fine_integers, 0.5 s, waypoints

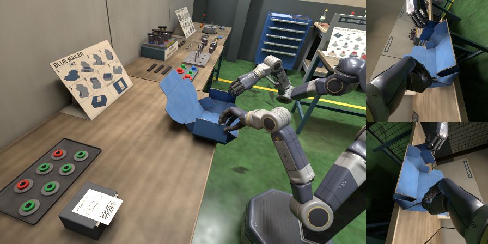R 536 -133 979, 55 -5 -83, 33 93 16, 0, tips 13 37 124, 20 48 122, 5 56 126, -14 63 122, -28 52 109. L 537 150 972, 55 2 -84, -34 92 -20, 0, tips 13 -38 124, 20 -49 122, 4 -57 125, -13 -64 120, -28 -54 109. Base. Camera 541 832 1481, 20 -77 -61, -95 -31 8
53565,-13331,97926,4877,25079,811,1,1306,3698,12397,2032,4770,12246,474,5628,12616,-1353,6295,12152,-2766,5182,10945,53664,14999,97236,-5180,25114,-1305,0,1326,-3779,12405,2021,-4856,12188,443,-5676,12496,-1327,-6372,12000,-2791,-5416,10930,0,0,0

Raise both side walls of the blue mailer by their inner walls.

53639,-16750,96979,5562,25154,2521,0,2956,6694,10895,1969,4142,11903,460,4907,12301,-1176,5115,11697,-2756,5179,10945,53568,18281,96012,-5987,25179,-3276,0,2903,-6699,10988,1982,-4160,11784,429,-4987,12207,-1223,-5700,11785,-2790,-5429,10863,-5,2,2
